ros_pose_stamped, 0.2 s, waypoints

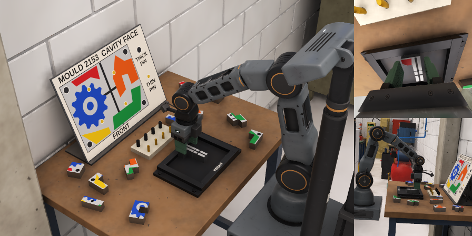R 422 63 57, 1 0 -100, 1 -100 0, 49. Base. Camera -335 1098 1165, 48 -63 -62, -80 -60 -2
pose: {position: {x: 0.4222, y: 0.0632, z: 0.0568}, orientation: {x: -1.000, y: -0.003, z: -0.005, w: 0.002}}
gripper: {position: 0.0490}
base: {forward: 0.0000, left: 0.0000, turn_left: 0.000}

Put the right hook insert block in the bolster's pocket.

pose: {position: {x: 0.4068, y: 0.0427, z: 0.0598}, orientation: {x: -1.000, y: -0.007, z: -0.005, w: 0.002}}
gripper: {position: 0.0800}
base: {forward: 0.0002, left: 0.0000, turn_left: 0.000}
